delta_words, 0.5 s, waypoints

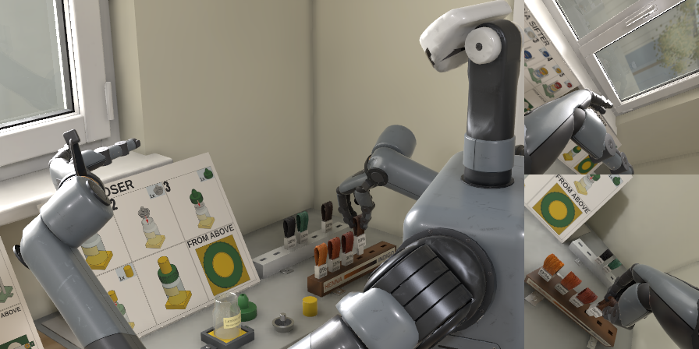R 186 719 1735, 13 98 13, -72 0 70, 8, tips 17 34 123, 25 59 125, 6 58 124, -13 42 57. L -258 401 1282, 45 -12 89, 85 -25 -46, 96, tips 17 13 122, 29 -106 124, 6 -107 125, -18 -107 121. Camera 839, -1 33 94, 100 3 0

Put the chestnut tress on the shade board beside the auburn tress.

R left 1 down 7 away 3 close 8t502517494i499490497m500491496r500499500 L right 0
